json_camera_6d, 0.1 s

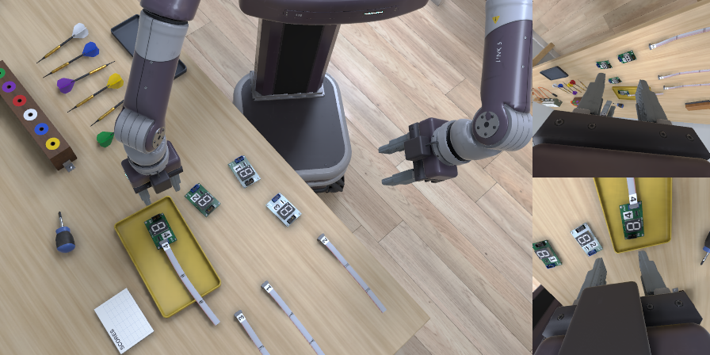R -209 25 1013, -4 46 89, -86 43 -26, 52. L 221 -22 916, -51 22 83, 5 97 -23, 48. Camera 1077, 7 -39 -92
{"right": {"position": [-0.209, 0.025, 1.013], "rotation": [0.502, 0.779, -0.375, -0.864, 0.431, -0.262], "gripper": 0.052}, "left": {"position": [0.221, -0.022, 0.916], "rotation": [0.857, 0.074, 0.510, 0.052, 0.972, -0.229], "gripper": 0.048}}

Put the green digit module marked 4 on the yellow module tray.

{"right": {"position": [-0.207, 0.018, 1.008], "rotation": [0.502, 0.781, -0.371, -0.864, 0.434, -0.256], "gripper": 0.052}, "left": {"position": [0.220, -0.021, 0.916], "rotation": [0.857, 0.074, 0.510, 0.052, 0.972, -0.229], "gripper": 0.048}}
